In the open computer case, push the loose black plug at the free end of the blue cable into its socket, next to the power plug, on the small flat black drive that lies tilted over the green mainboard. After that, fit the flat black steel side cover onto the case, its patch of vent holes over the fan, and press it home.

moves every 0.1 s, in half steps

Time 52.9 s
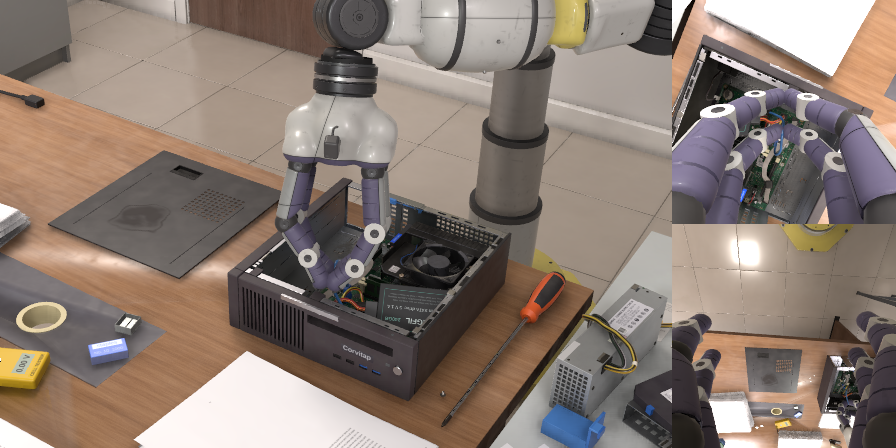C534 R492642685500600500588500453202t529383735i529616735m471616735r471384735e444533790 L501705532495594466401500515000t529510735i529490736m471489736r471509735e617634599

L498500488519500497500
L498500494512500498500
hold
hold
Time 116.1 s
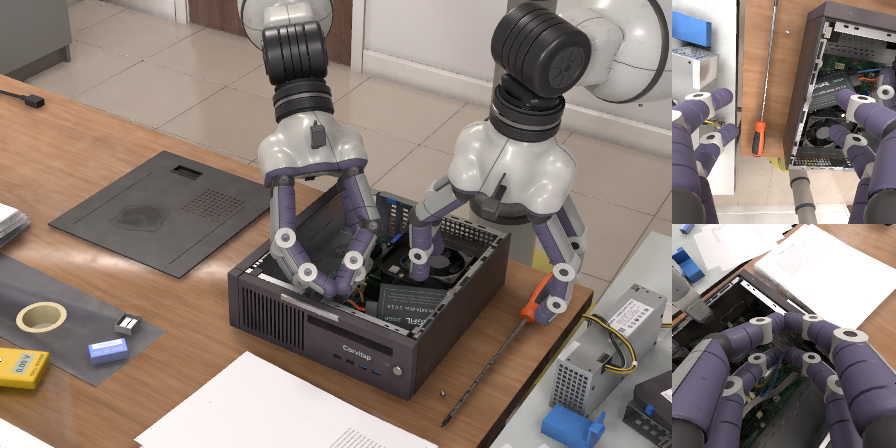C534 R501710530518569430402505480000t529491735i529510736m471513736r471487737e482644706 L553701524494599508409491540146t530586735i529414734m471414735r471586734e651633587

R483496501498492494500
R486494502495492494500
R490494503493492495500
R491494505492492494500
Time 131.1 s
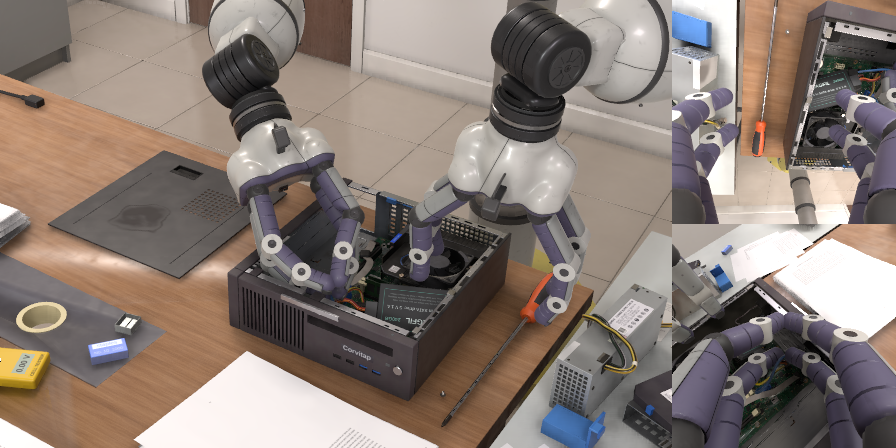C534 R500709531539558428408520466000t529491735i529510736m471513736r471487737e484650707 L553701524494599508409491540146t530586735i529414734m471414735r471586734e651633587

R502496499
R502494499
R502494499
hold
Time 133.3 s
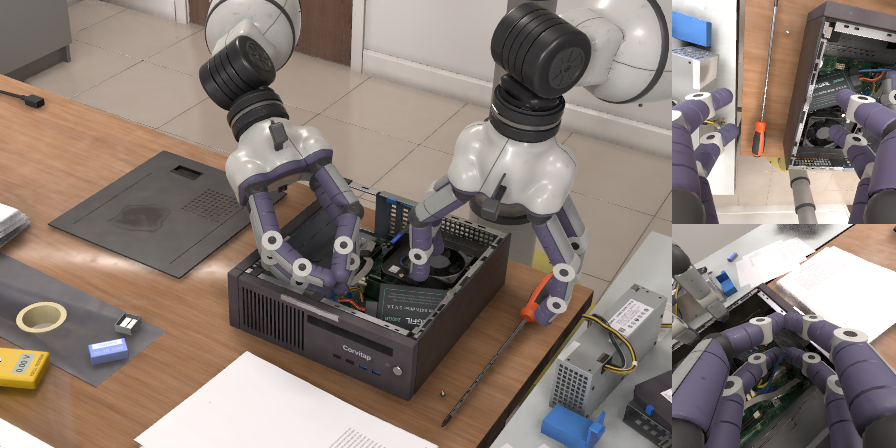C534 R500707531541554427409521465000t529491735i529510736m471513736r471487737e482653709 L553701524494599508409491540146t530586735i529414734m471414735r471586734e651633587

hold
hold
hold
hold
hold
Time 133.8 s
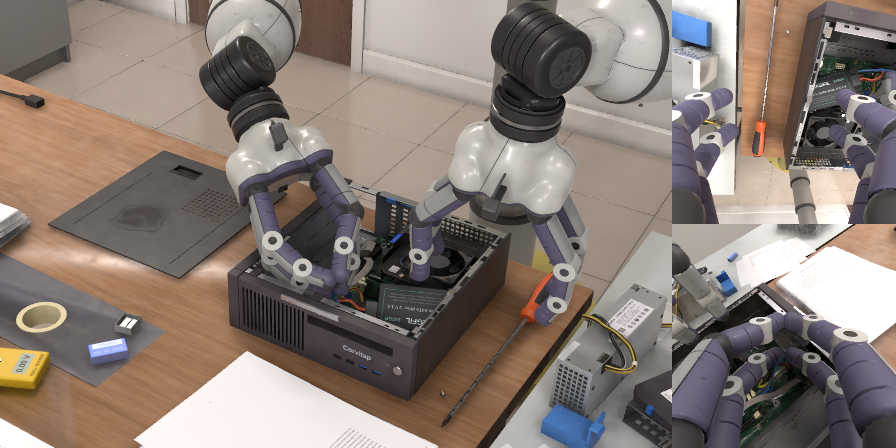C534 R500708531541554427409522465000t529491735i529510736m471513736r471487737e482653709 L553701524494599508409491540146t530586735i529414734m471414735r471586734e651633587

hold
hold
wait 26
R500500500498498501500
R500502500498498504500
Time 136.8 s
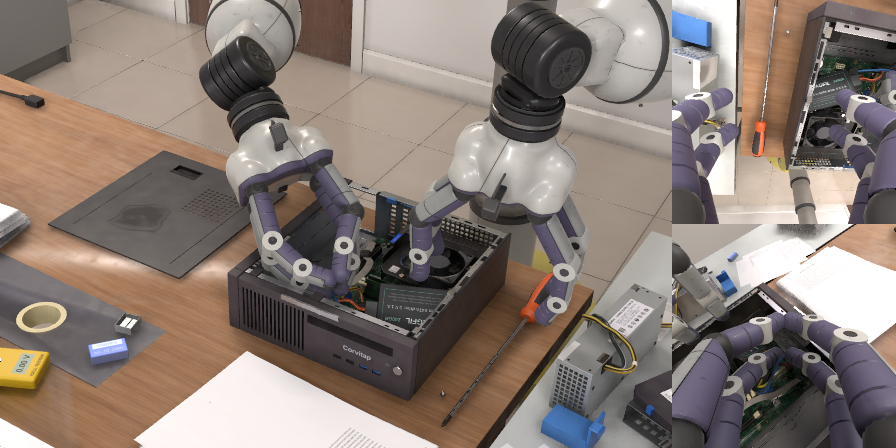C534 R500708531541554427409521464000t529491735i529510736m471513736r471487737e482653709 L553701524494599508409491540146t530586735i529414734m471414735r471586734e651633587

R500504500498498504500
R500504500498500504500
hold
hold
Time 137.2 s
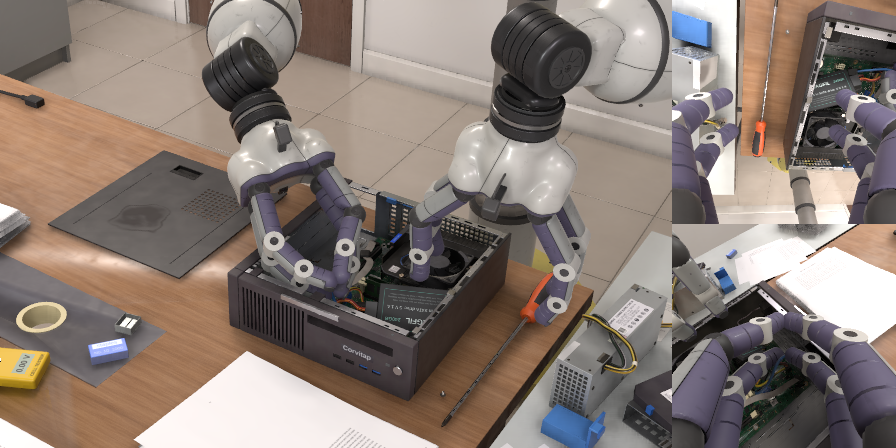C534 R500708531540555426409518464000t529491735i529510736m471513736r471487737e481654709 L553701524494599508409491540146t530586735i529414734m471414735r471586734e651633587

R499500498
Re501490494
hold
hold
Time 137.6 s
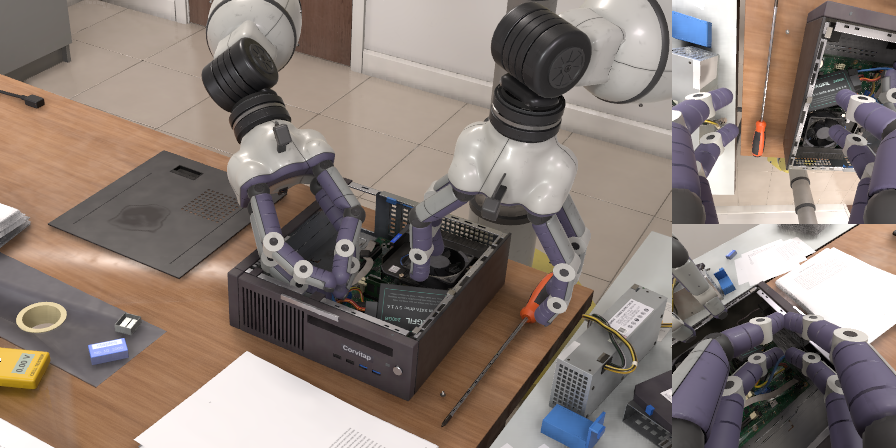C534 R500708530540554426409518464000t529491735i529510736m471513736r471487737e482652709 L553701524494599508409491540146t530586735i529414734m471414735r471586734e651633587

hold
hold
hold
hold
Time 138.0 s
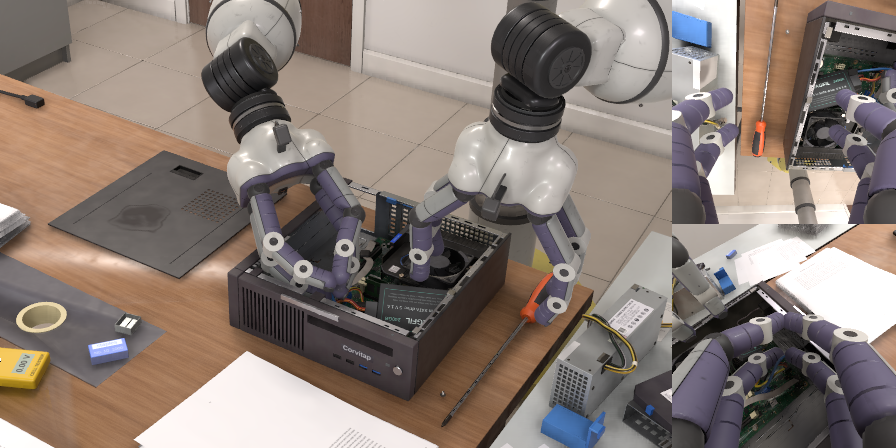C534 R500708530540554426409518464000t529491735i529510736m471513736r471487737e481652709 L553701524494599508409491540146t530586735i529414734m471414735r471586734e651633587

hold
hold
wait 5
R500498497
R501496494
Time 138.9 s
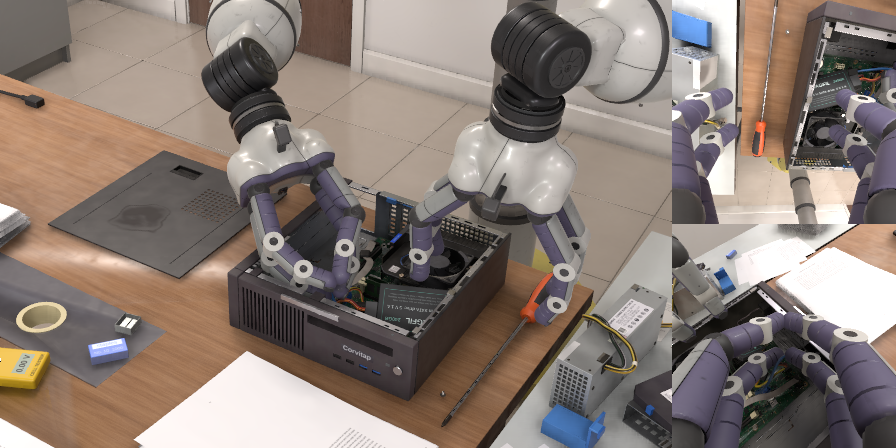C534 R500708530540554426409518464000t529491735i529510736m471513736r471487737e482652709 L553701524494599508409491540146t530586735i529414734m471414735r471586734e651633587

hold
hold
hold
hold
R502500499
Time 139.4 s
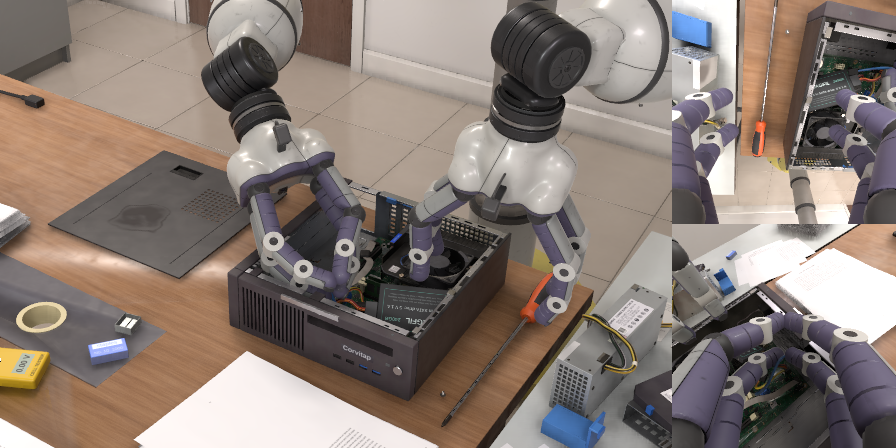C534 R500708530540554426409518464000t529491735i529510736m471513736r471487737e483651708 L553701524494599508409491540146t530586735i529414734m471414735r471586734e651633587

hold
hold
hold
hold
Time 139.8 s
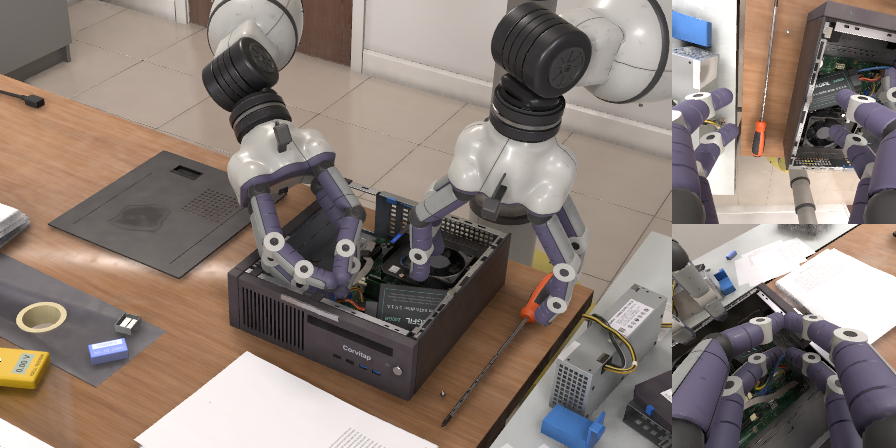C534 R500708530540554426409518464000t529491735i529510736m471513736r471487737e483651708 L553701524494599508409491540146t530586735i529414734m471414735r471586734e651633587

hold
hold
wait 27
R498496501500502500500
R498494501500506500500
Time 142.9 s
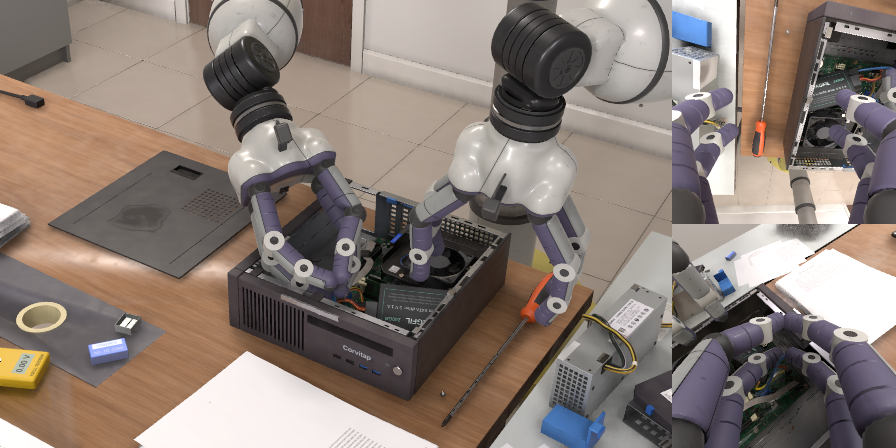C534 R500707530539555426408518465000t529491735i529510736m471513736r471487737e482652708 L553701524494599508409491540146t530586735i529414734m471414735r471586734e651633587

R498494501500506500500
R497494500500506500500
hold
hold
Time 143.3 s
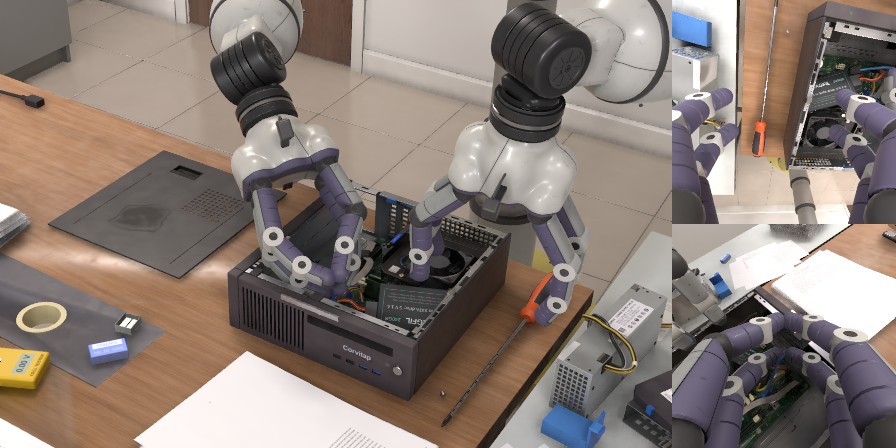C534 R500706530536555425407518468000t529491735i529510736m471513736r471487737e478652710 L553701524494599508409491540146t530586735i529414734m471414735r471586734e651633587

hold
R500500500
hold
hold
hold
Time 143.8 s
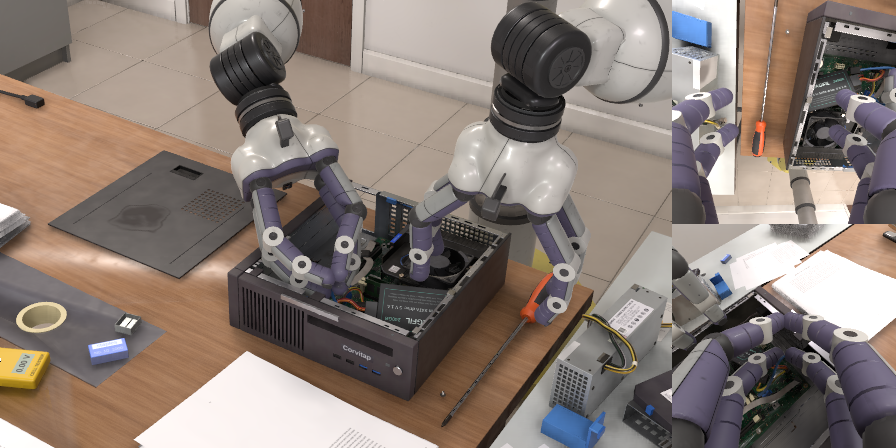C534 R500706530536555425407518468000t529491735i529510736m471513736r471487737e478653710 L553701524494599508409491540146t530586735i529414734m471414735r471586734e651633587

hold
hold
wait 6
R500502500497498500500
R500502500496494498500
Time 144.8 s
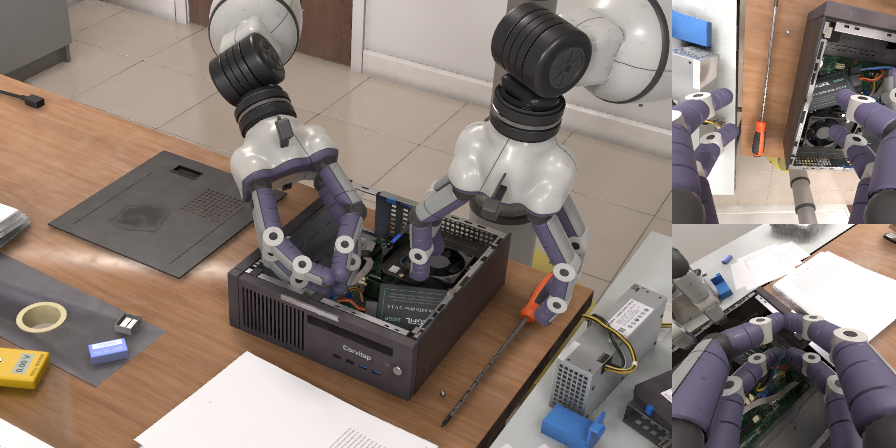C534 R500707530537554424407518467000t529491735i529510736m471513736r471487737e479653710 L553701524494599508409491540146t530586735i529414734m471414735r471586734e651633587

R500504500496492498500
R503504500496492498500
R504504499496494498500
R502502499496496498500
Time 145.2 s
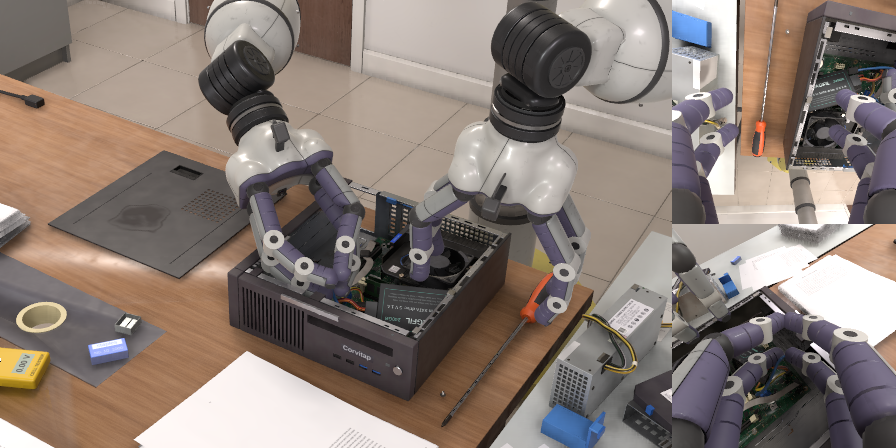C534 R501707530543551425410518461000t529491735i529510736m471513736r471487737e482654709 L553701524494599508409491540146t530586735i529414734m471414735r471586734e651633587

hold
hold
hold
hold
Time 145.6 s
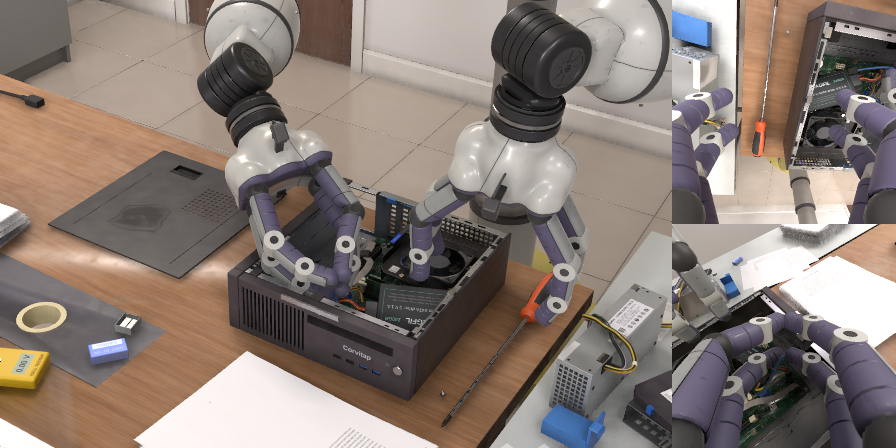C534 R501707530543550425410518461000t529491735i529510736m471513736r471487737e482654709 L553701524494599508409491540146t530586735i529414734m471414735r471586734e651633587

hold
R500500500500498500500
hold
hold
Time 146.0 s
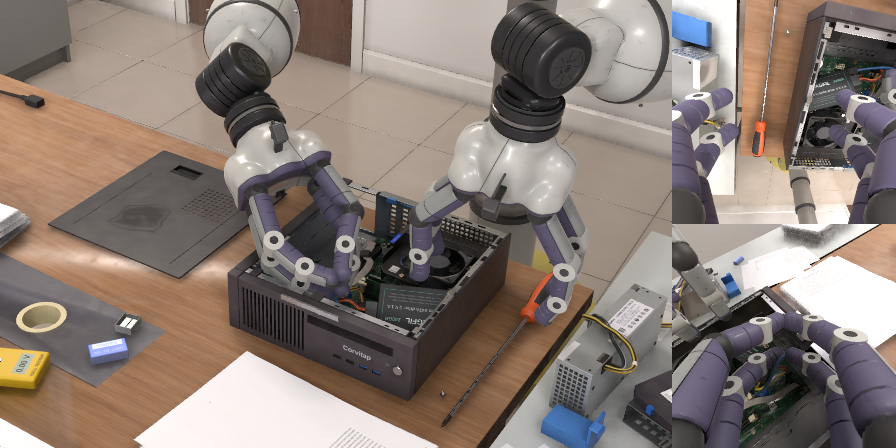C534 R501707530544550425410518460000t529491735i529510736m471513736r471487737e483653708 L553701524494599508409491540146t530586735i529414734m471414735r471586734e651633587

hold
R499500498
hold
R500500500
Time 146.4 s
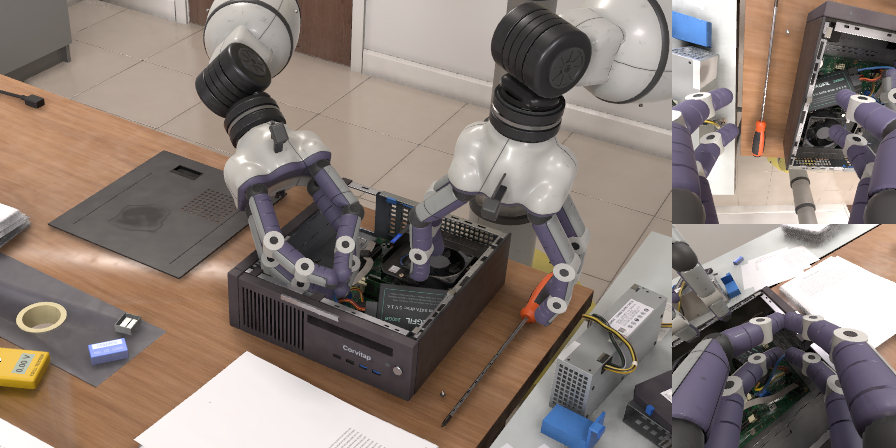C534 R501707530544550425410518460000t529491735i529510736m471513736r471487737e483653708 L553701524494599508409491540146t530586735i529414734m471414735r471586734e651633587

hold
hold
R500502500
R501502502
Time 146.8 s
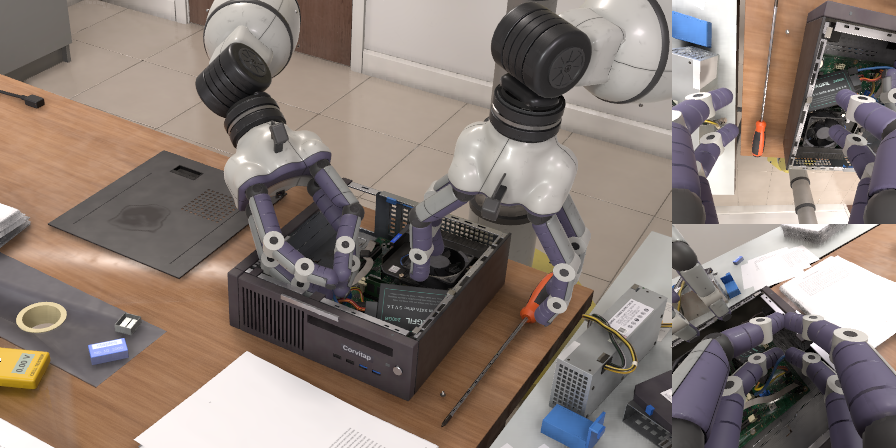C534 R501707530544550425410518460000t529491735i529510736m471513736r471487737e483653708 L553701524494599508409491540146t530586735i529414734m471414735r471586734e651633587

R501502502
R500502503
hold
R500500500
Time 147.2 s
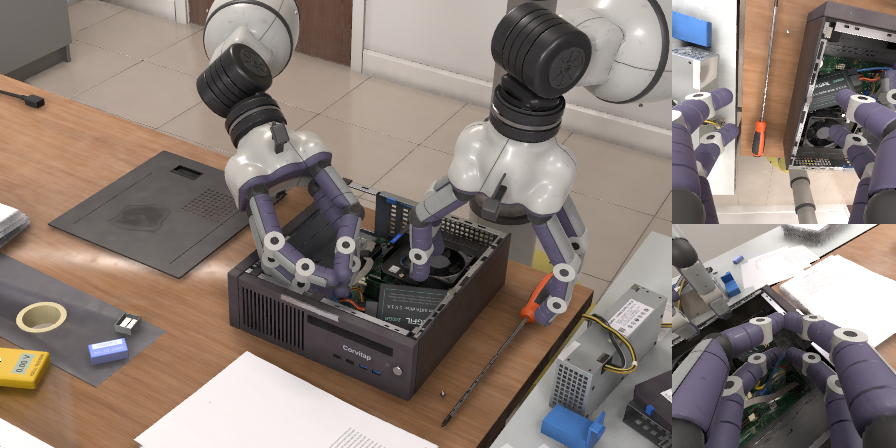C534 R501708530543550425410518460000t529491735i529510736m471513736r471487737e482654709 L553701524494599508409491540146t530586735i529414734m471414735r471586734e651633587

hold
hold
hold
hold
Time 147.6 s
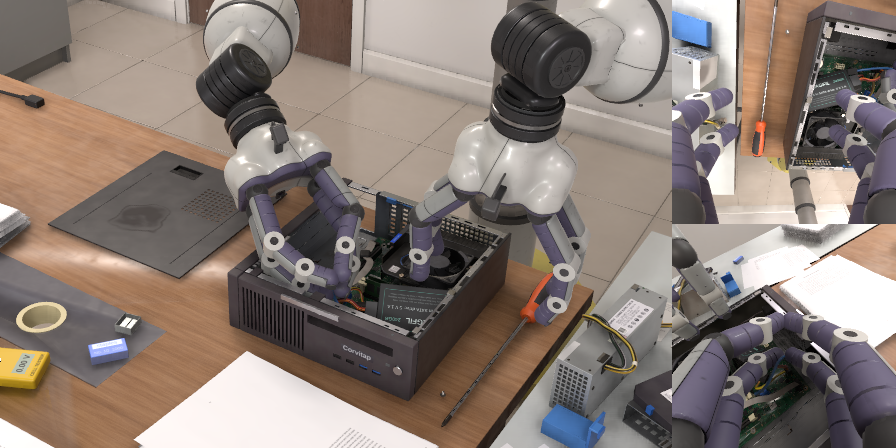C534 R501708530544550425410518460000t529491735i529510736m471513736r471487737e482654709 L553701524494599508409491540146t530586735i529414734m471414735r471586734e651633587

hold
hold
hold
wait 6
R500502500500506503500
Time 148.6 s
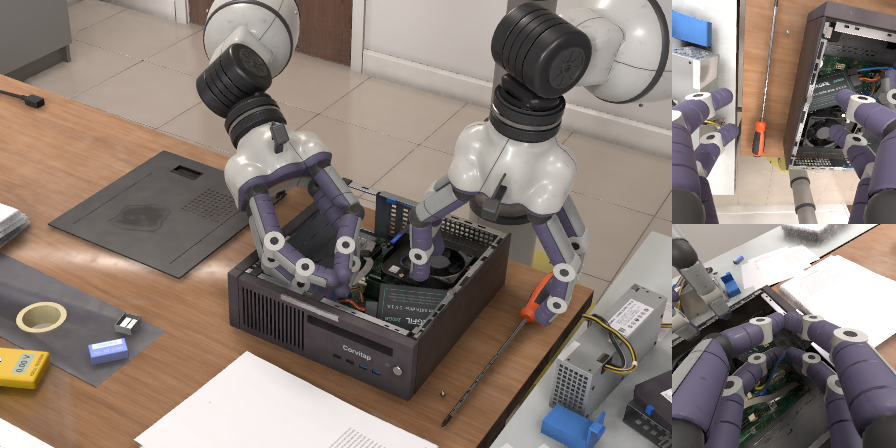C534 R501708530543550425410518460000t529491735i529510736m471513736r471487737e482654709 L553701524494599508409491540146t530586735i529414734m471414735r471586734e651633587

R502504499502510506500
R502504499502510506500
R503502497501508504500
R502506499501510504500
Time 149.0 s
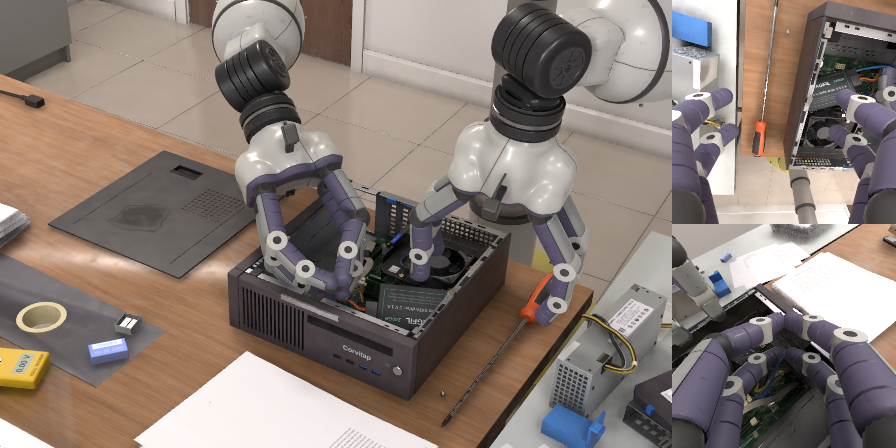C534 R501709529535553423406514468000t529491735i529510736m471513736r471487737e478656712 L553701524494599508409491540146t530586735i529414734m471414735r471586734e651633587

R500504497501510507500
R503502497501510507500
R503502497501510504500
R500504497501510504500
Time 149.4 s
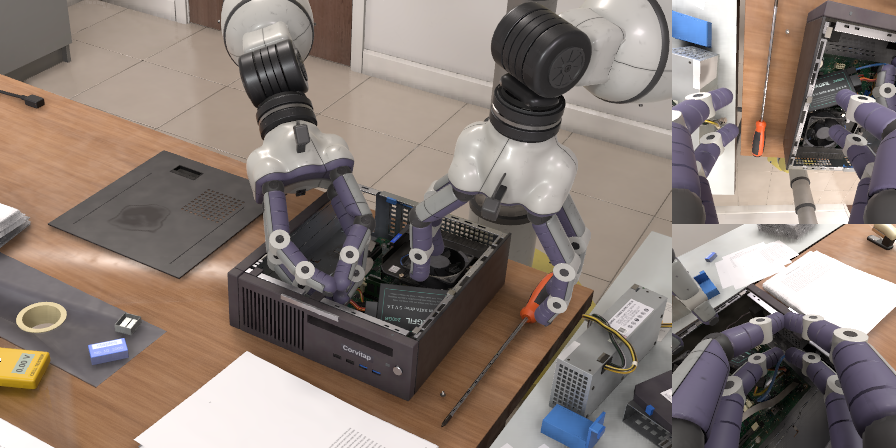C534 R501710529525555421403510476000t529491735i529510736m471513736r471487737e475654713 L553701524494599508409491540146t530586735i529414734m471414735r471586734e651633587

R500504497501508504500e493484498
hold
R500500500501502502500
R500500500
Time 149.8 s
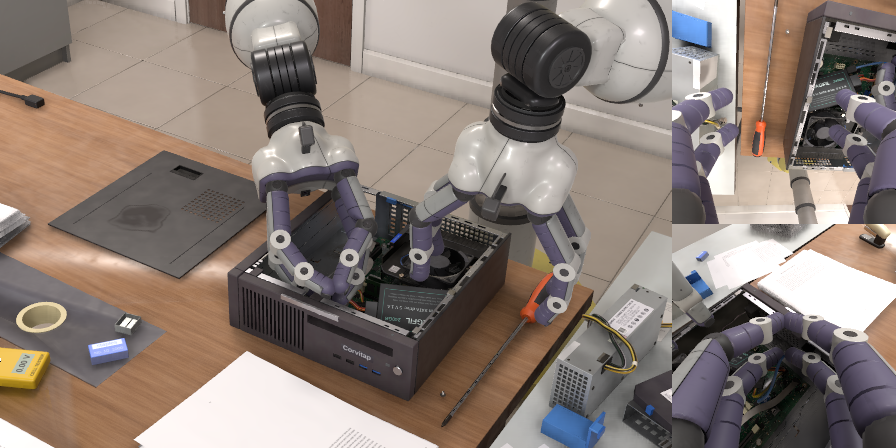C534 R500710528522556420402509480000t529491735i529510736m471513736r471487737e474652713 L553701524494599508409491540146t530586735i529414734m471414735r471586734e651633587

hold
hold
hold
hold
hold
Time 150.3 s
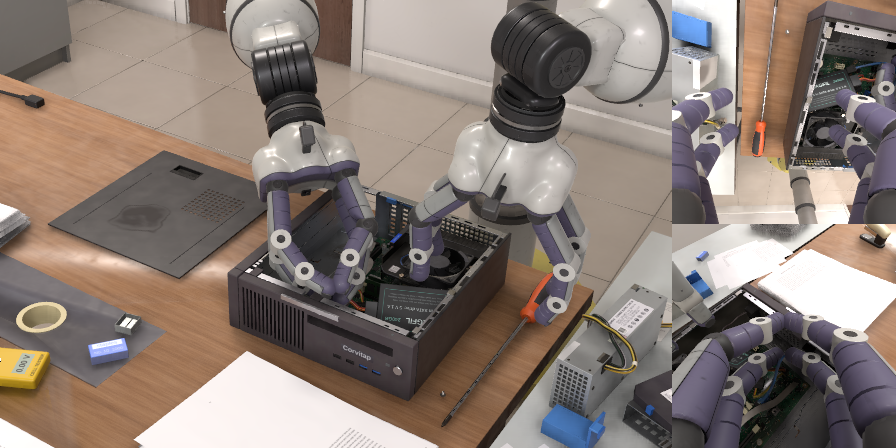C534 R501710528522556420403509480000t529491735i529510736m471513736r471487737e474652713 L553701524494599508409491540146t530586735i529414734m471414735r471586734e651633587

hold
hold
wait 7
R498498501499496498500
R498496501499492496500
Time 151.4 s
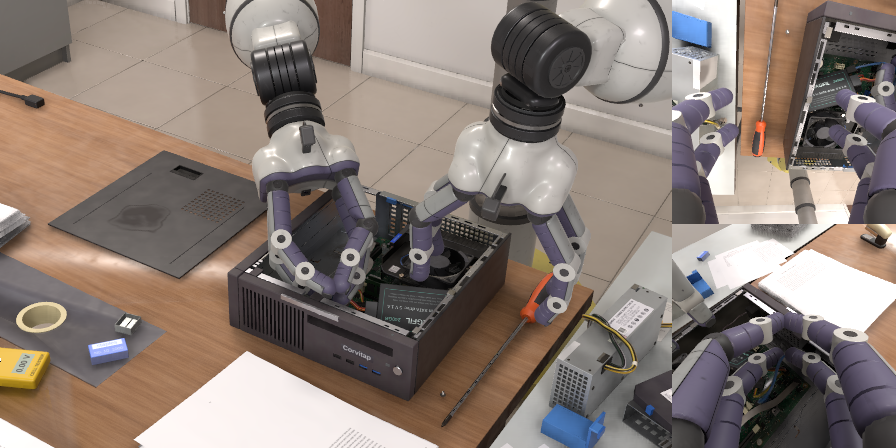C534 R501710528523556420403509478000t529491735i529510736m471513736r471487737e474652713 L553701524494599508409491540146t530586735i529414734m471414735r471586734e651633587

R496494501498490494500
R497492500498492494500
R496494501498492494500
R498496501498492494500
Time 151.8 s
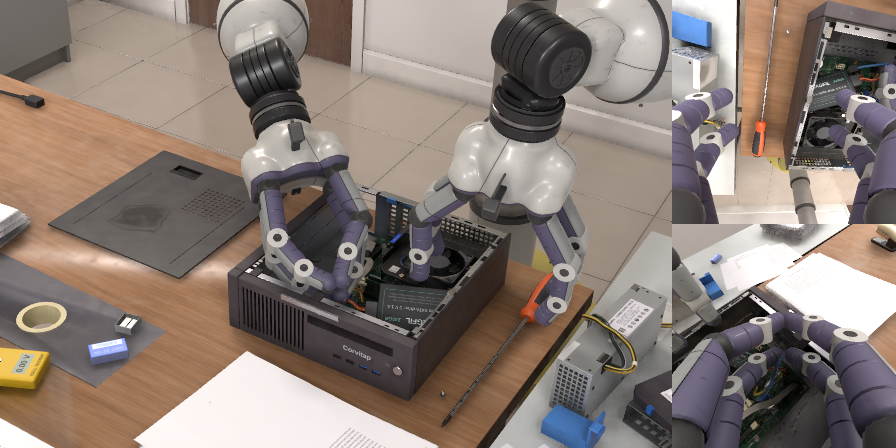C534 R501708529531554422405513472000t529491735i529510736m471513736r471487737e475654712 L553701524494599508409491540146t530586735i529414734m471414735r471586734e651633587

R497498500
hold
hold
hold
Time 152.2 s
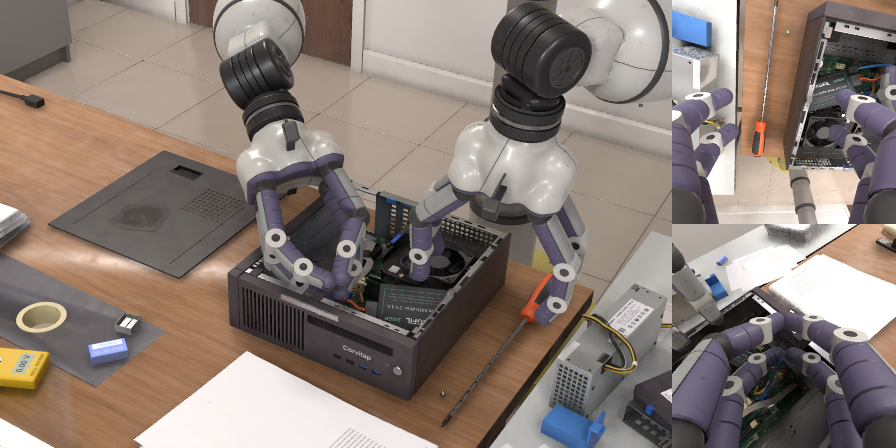C534 R500708529533553422406514470000t529491735i529510736m471513736r471487737e476655712 L553701524494599508409491540146t530586735i529414734m471414735r471586734e651633587

hold
hold
hold
hold
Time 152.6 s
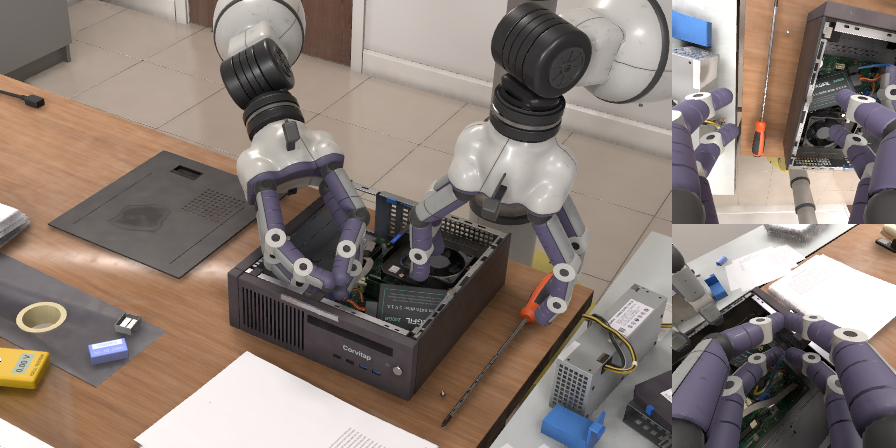C534 R500708529533553422406514470000t529491735i529510736m471513736r471487737e476655712 L553701524494599508409491540146t530586735i529414734m471414735r471586734e651633587

hold
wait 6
R500500500497496500500
R500500503496492498500
R500500503495492497500
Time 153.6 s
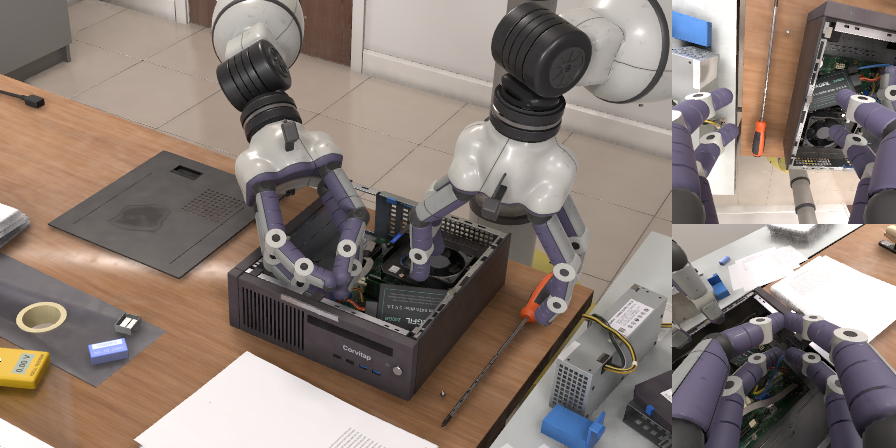C534 R500708529535552422407514467000t529491735i529510736m471513736r471487737e477656712 L553701524494599508409491540146t530586735i529414734m471414735r471586734e651633587

R500498500496494498500
R500498500499496498500
hold
hold
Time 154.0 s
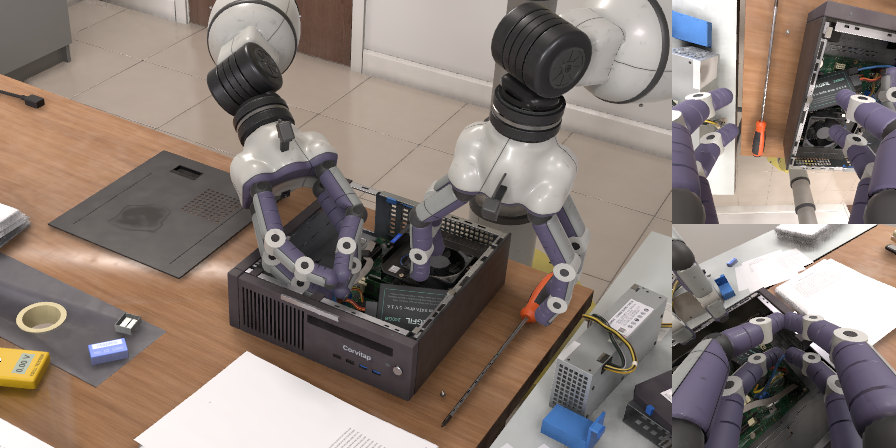C534 R501707529539550422408515464000t529491735i529510736m471513736r471487737e478657712 L553701524494599508409491540146t530586735i529414734m471414735r471586734e651633587

hold
R500500500
hold
hold
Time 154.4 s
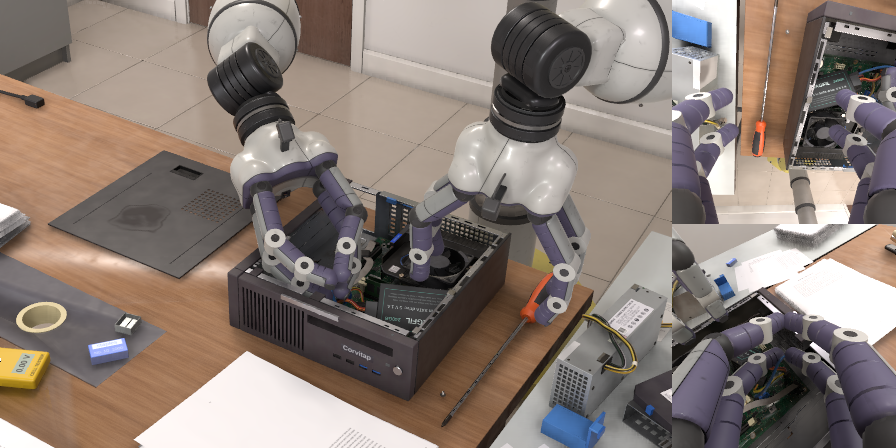C534 R501707529539550422408515464000t529491735i529510736m471513736r471487737e478657712 L553701524494599508409491540146t530586735i529414734m471414735r471586734e651633587

hold
hold
hold
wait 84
R499500498501506502500
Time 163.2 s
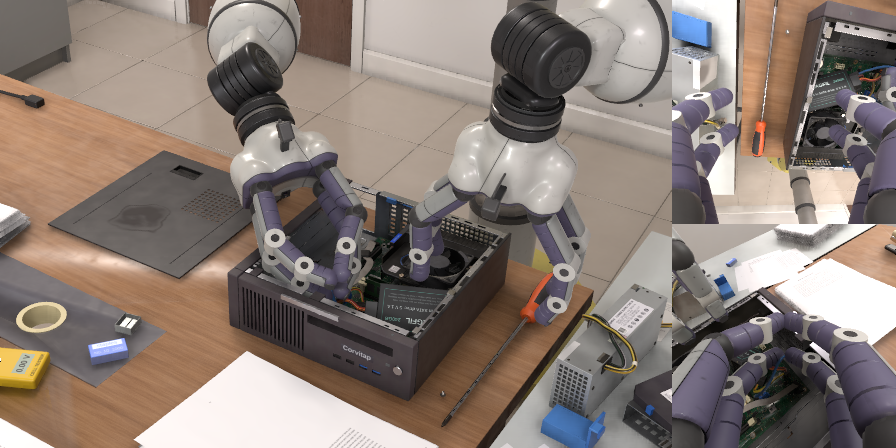C534 R500707529538550422408515464000t529491735i529510736m471513736r471487737e478657712 L553701524494599508409491540146t530586735i529414734m471414735r471586734e651633587

R497500497500512503500
R499500498501514504500
R498500501503512503500
R497498500503512503500
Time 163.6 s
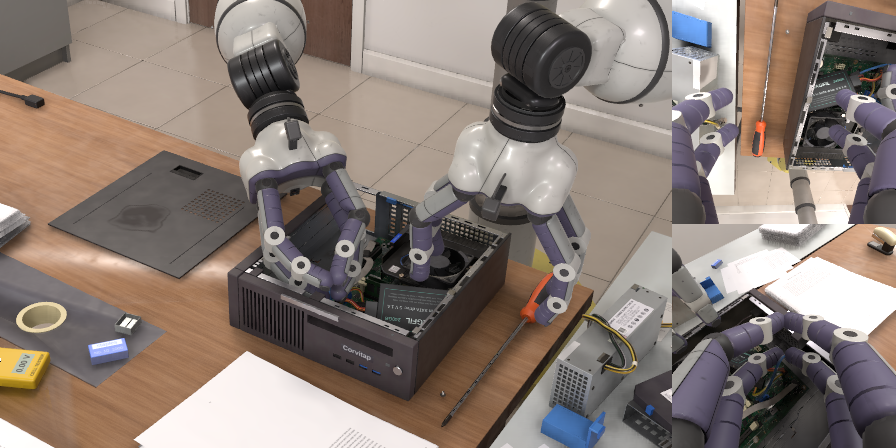C534 R499708529528552419404513475000t529491735i529510736m471513736r471487737e473656714 L553701524494599508409491540146t530586735i529414734m471414735r471586734e651633587

R497500500501512504500e481480505
R497500500501512504500
R497500500501512502500
hold
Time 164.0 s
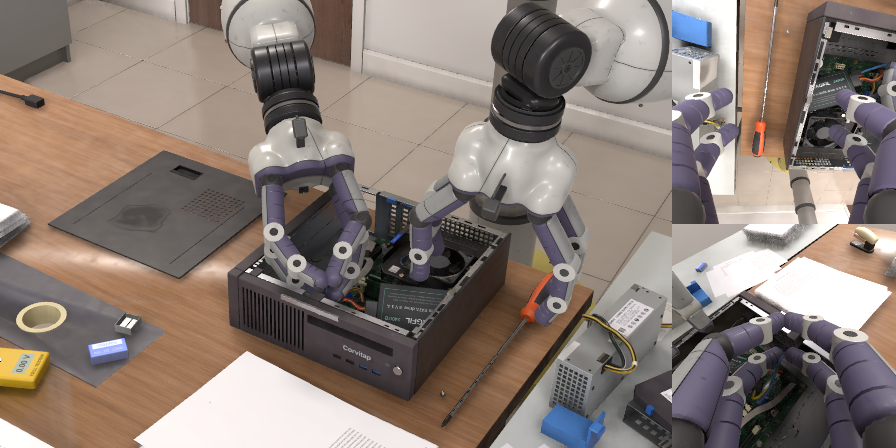C534 R499708529520553417402511484000t529491735i529510736m471513736r471487737e470652715 L553701524494599508409491540146t530586735i529414734m471414735r471586734e651633587

hold
hold
hold
hold
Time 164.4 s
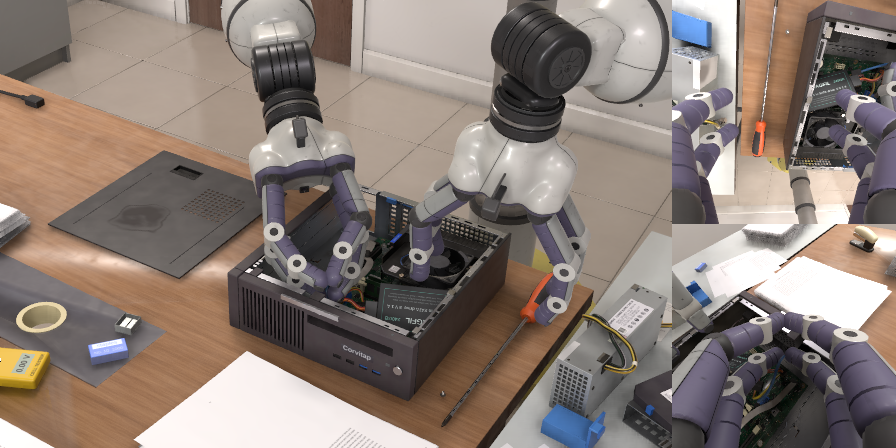C534 R499708529520553417402511483000t529491735i529510736m471513736r471487737e470652715 L553701524494599508409491540146t530586735i529414734m471414735r471586734e651633587

hold
hold
hold
hold
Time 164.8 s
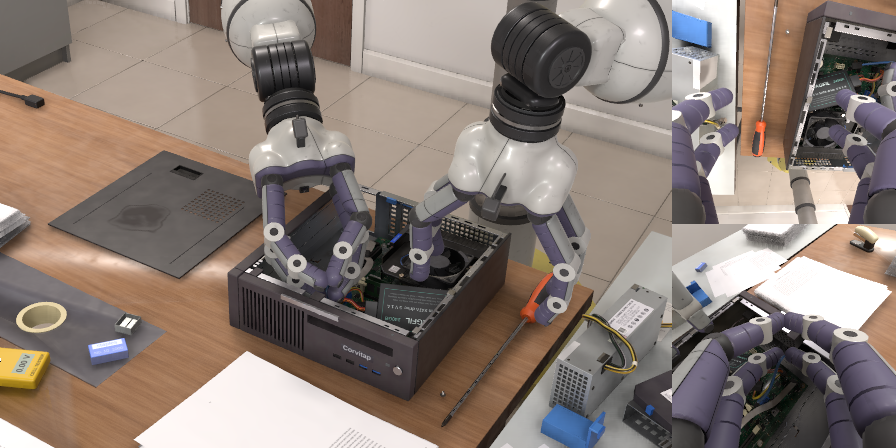C534 R499708529520553417402511483000t529491735i529510736m471513736r471487737e470652715 L553701524494599508409491540146t530586735i529414734m471414735r471586734e651633587

hold
hold
hold
hold
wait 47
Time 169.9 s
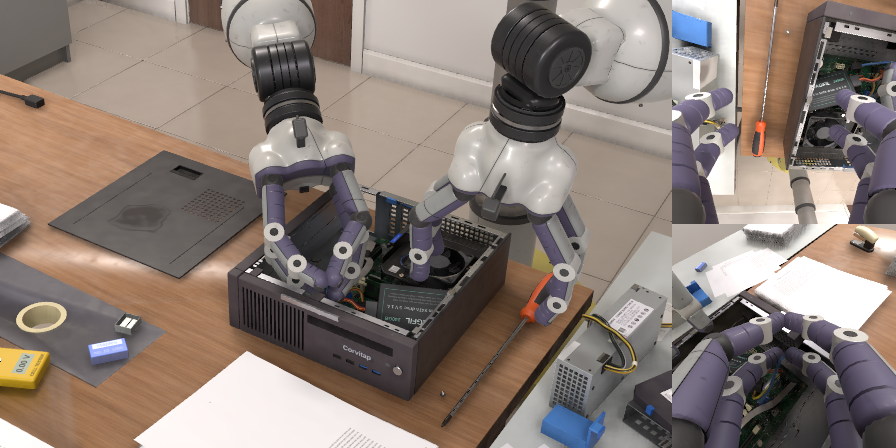C534 R499708529520553417402511483000t529491735i529510736m471513736r471487737e470652715 L553701524494599508409491540146t530586735i529414734m471414735r471586734e651633587

R498494501498500494500
R497490503495498488500
R500490503495498488500
R504490499495498488500
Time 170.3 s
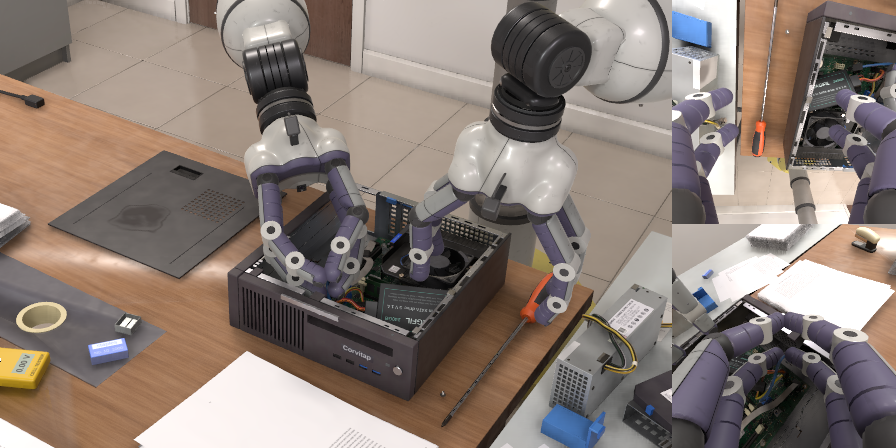C534 R499706529524550417403517482000t529491735i529510736m471513736r471487737e469654716 L553701524494599508409491540146t530586735i529414734m471414735r471586734e651633587

R507490496495498488500
R507496496495498488500
R512500495497498490500
R518500493496498493500
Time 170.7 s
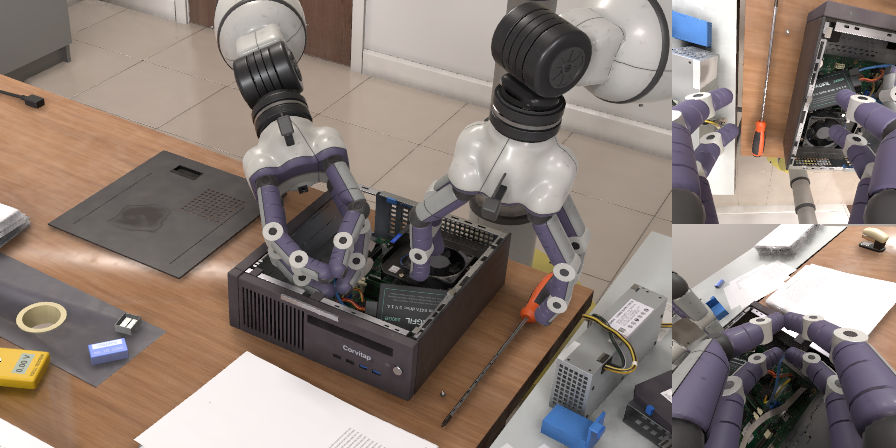C534 R500705529529546416405524481000t529491735i529510736m471513736r471487737e470658717 L553701524494599508409491540146t530586735i529414734m471414735r471586734e651633587

R522500492498498494500
R521504491499498496500
R519506489500498497500
R522506489
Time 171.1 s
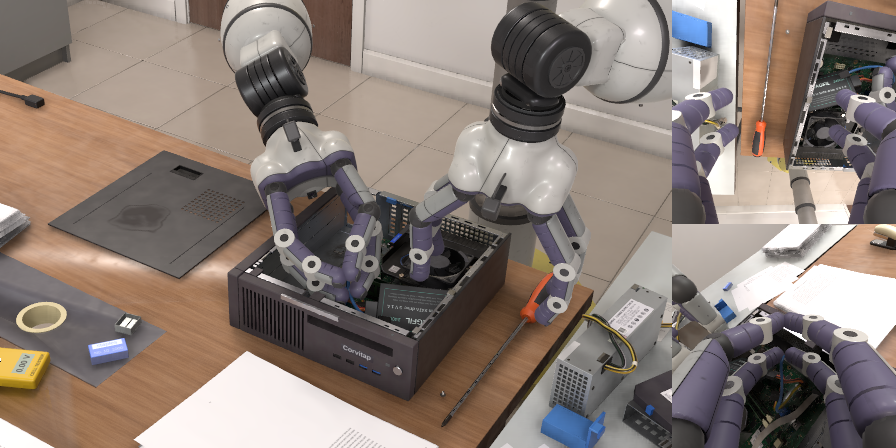C534 R506705527533544416406528478000t529491735i529510736m471513736r471487737e475660715 L553701524494599508409491540146t530586735i529414734m471414735r471586734e651633587

R515504493
R503500497
R485496504e487494506
R478494511e476492512
